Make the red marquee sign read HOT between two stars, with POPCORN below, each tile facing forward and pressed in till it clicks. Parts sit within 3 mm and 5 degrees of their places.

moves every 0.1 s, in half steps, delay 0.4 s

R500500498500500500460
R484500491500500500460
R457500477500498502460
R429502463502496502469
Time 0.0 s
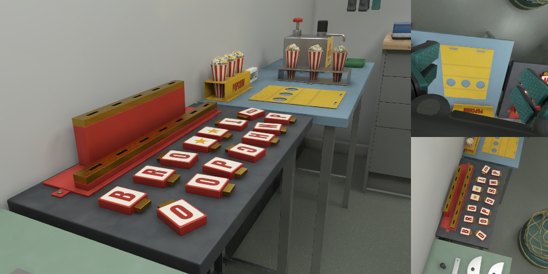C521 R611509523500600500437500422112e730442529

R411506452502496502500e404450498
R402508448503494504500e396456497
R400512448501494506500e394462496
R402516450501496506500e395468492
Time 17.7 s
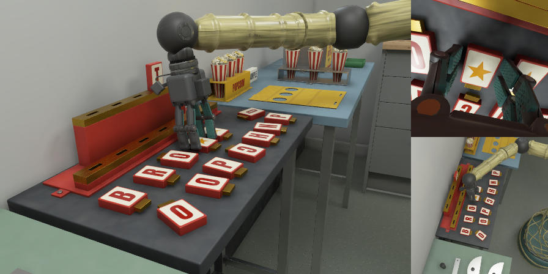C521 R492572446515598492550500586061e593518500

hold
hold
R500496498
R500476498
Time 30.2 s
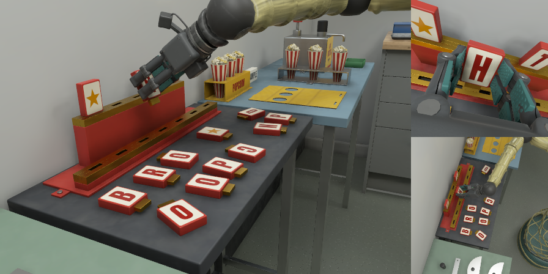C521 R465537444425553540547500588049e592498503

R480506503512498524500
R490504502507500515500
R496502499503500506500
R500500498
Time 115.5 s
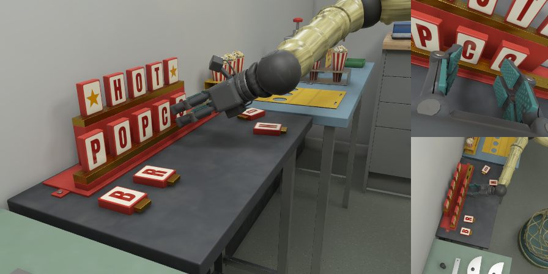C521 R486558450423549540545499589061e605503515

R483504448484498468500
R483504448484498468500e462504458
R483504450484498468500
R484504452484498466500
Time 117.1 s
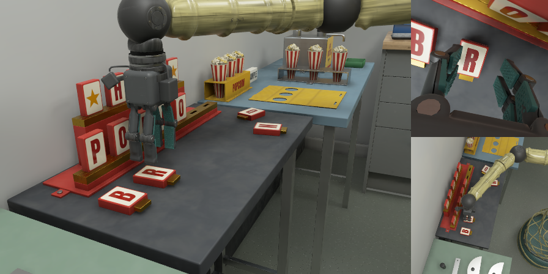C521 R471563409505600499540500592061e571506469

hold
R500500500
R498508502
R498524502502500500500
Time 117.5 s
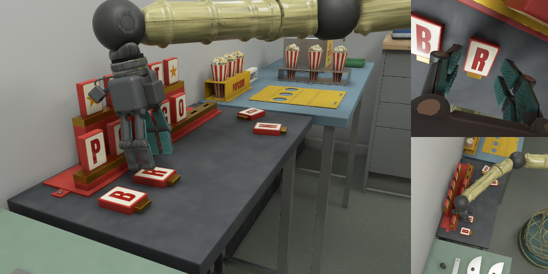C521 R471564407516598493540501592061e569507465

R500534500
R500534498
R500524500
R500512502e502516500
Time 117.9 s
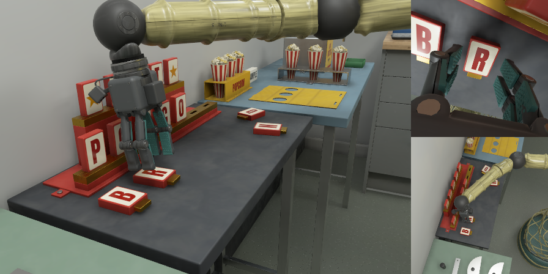C521 R471566407515599493540500592061e569508464

R500504500e502508502
Re500502500
hold
hold
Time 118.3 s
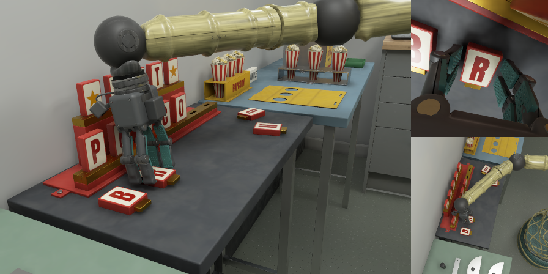C521 R471572407516599494540499592061e569512463

R500500500500500500478
hold
hold
hold
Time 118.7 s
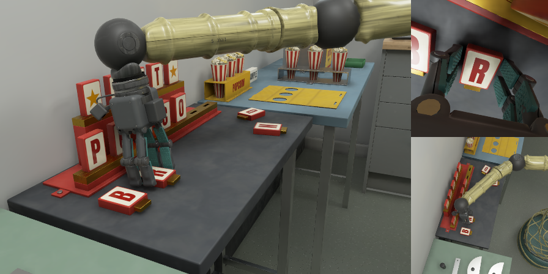C521 R471572407516599494540500592061e569512463

hold
hold
R502486500
R502464500
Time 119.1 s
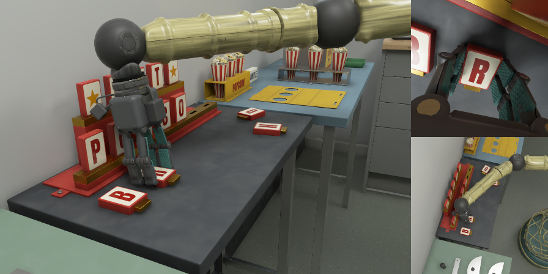C521 R471572407516599494540500592049e569512463

R506448513503500504500
R516450532506500513500
R525458551510502523500
R531464566513502528500
R534470569513500530500e558480604
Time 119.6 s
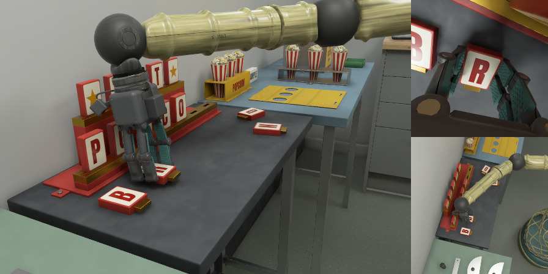C521 R471567407515599494540499592049e570508466

R534472569513500530500e561482597
R532476570514502532500e557480586
R531478572516502532500e560476581
R530480570516502532500e561480575
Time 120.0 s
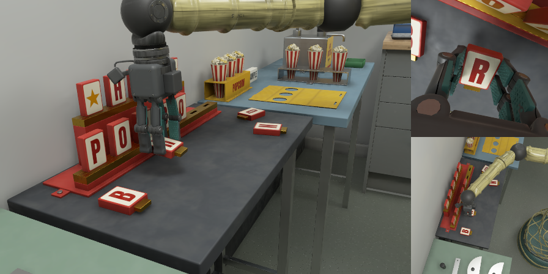C521 R477559419497600503541499591049e580502486

R530480570516502532500
R528484570515502530500
R526484571515502530500
R524486569516502532500
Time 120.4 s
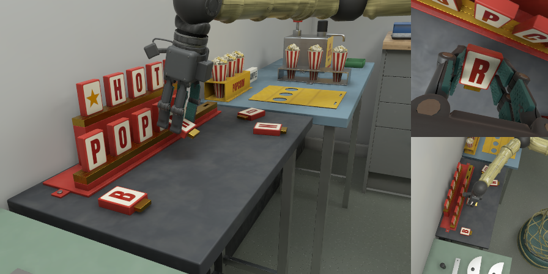C521 R484553435473595514542498591049e594498504

R524488569516502534500e564510556
R522490571516502534500
R518494570516502532500
R516496568516502532500
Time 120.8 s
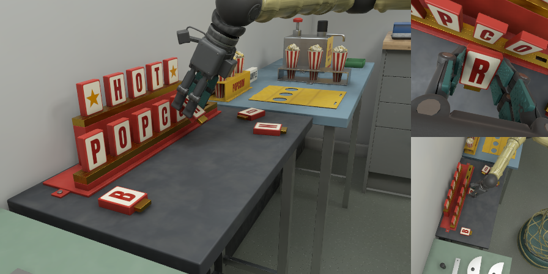C521 R490549450452584525543498590049e608495518

R511498567516502534500
R507504568516502534500
R501510567516502534500
R492516560516502532500e539556516
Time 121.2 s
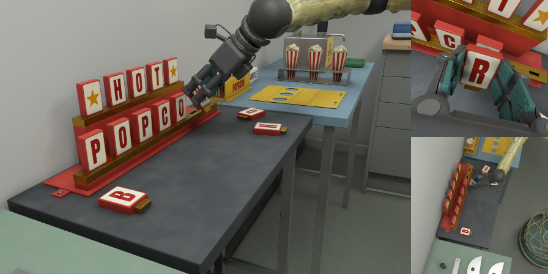C521 R495548465433566535545498589049e622498528

R484522547516502534500e528564507
R481520532516500532500e514556500
R483516519513500528500e505548495
R487512508510502521500e499534494
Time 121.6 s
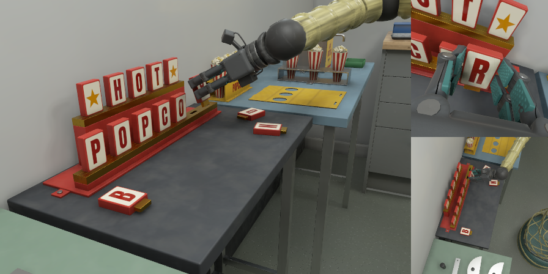C521 R496549480420543542546499589049e632507533

hold
hold
hold
R500498500500500502500
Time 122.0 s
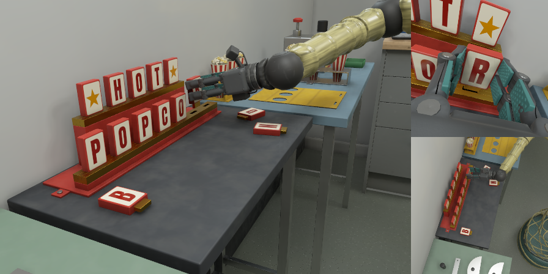C521 R493553486413521546547500588049e634517532

hold
R500504500
R500510498
R500514498
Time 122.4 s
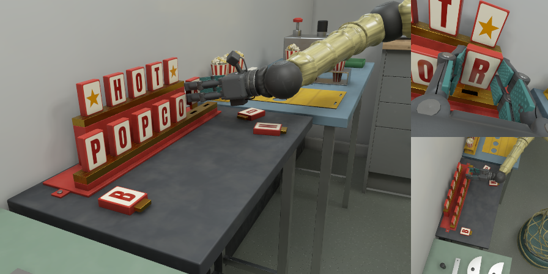C521 R493553486413518546547500588049e634517532

R500514498
R500514498
R500516498
R500514500
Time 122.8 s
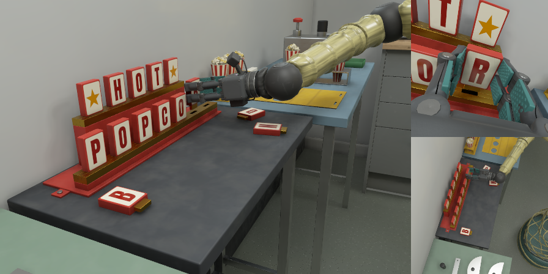C521 R493555486413517546547500588049e634518532

hold
hold
hold
R500514500
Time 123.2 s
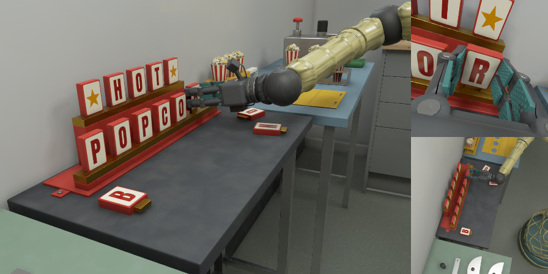C521 R493558486413517546547500588049e633520531

R500526500
R500524500
hold
R498510500
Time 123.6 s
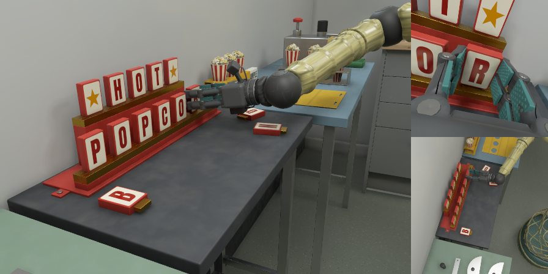C521 R493559486413517546547500588049e634521531

R500496500
R500492500
hold
hold
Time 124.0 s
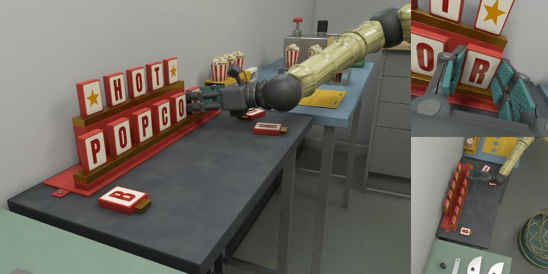C521 R493560486413516546547500588049e633521531

R500492500500500498512
hold
hold
hold
R511500494
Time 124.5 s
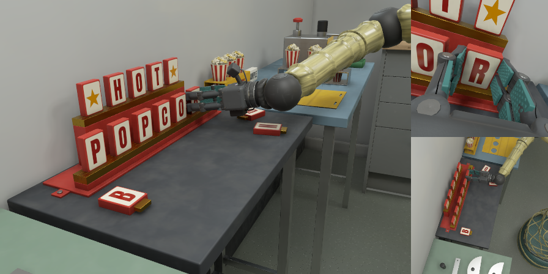C521 R493560486413517546547500588049e633521531

R533494482
R543492476497498494500
R537494481494498487500
R530496487492498477500
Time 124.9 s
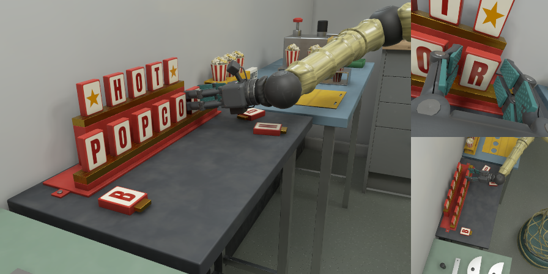C521 R493559486413517546547500588061e634520532

R530498487489498469500
R534498486486498468500
R534500486486498466500
R534502486486496466500
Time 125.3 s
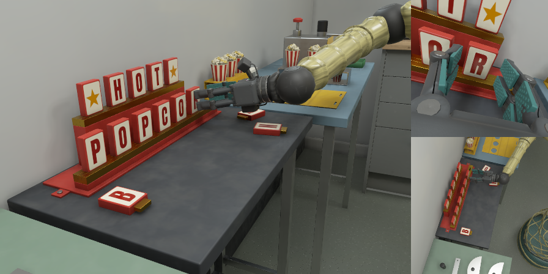C521 R501557482414524545546499589061e637516534

R532502486486496466500
R534502486486496464500
R532502486486498464500
R532504486486498466500
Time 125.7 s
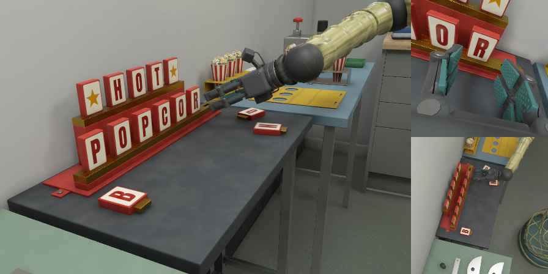C521 R508557479422548540544497590061e639506536

R533504488486496466500
R533504488486496464500e498478500
R531504489486498464500
R530506487486498466500
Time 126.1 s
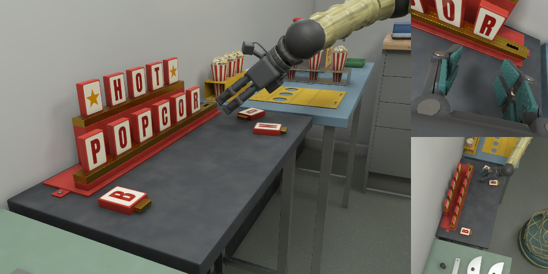C521 R515558476436570532541496591061e640498537

R528504487486498466500
R531504489486498466500
R529506489486496466500
R529510489486496464500
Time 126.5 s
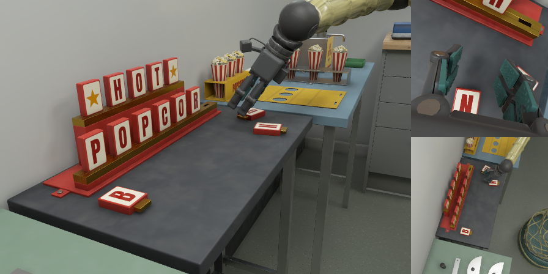C521 R523559474456587522538496592061e639493537

R527512491486498464500
R523512492486498466500
R519512493486498466500e476518492
R515512493486498468500
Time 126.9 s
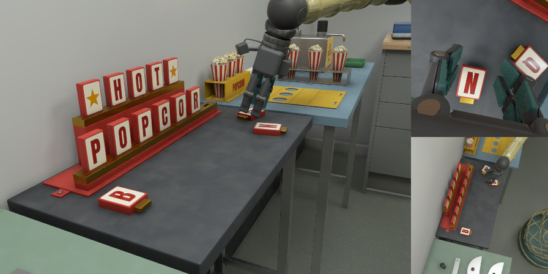C521 R529560471479597511535497594061e636491535

R508512497487498472500
R504506497492498479500
R502502498496498490500
hold
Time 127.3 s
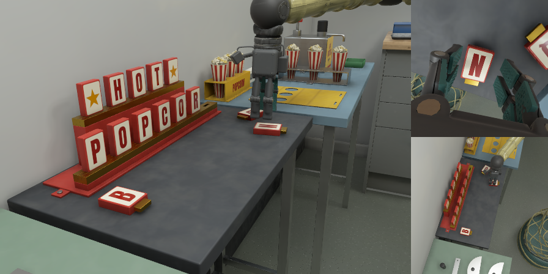C521 R534563469504600500533499595061e631493533

hold
hold
R500516500
R500532502
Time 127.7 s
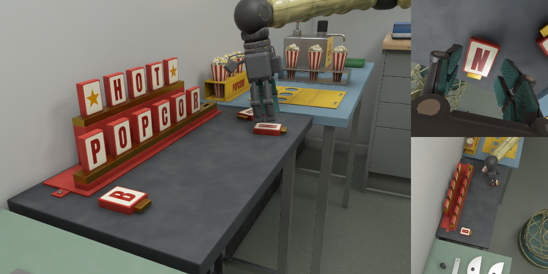C521 R535564469516599494531500595061e628494532

R498536502
R498528500
R500516498
R500508500
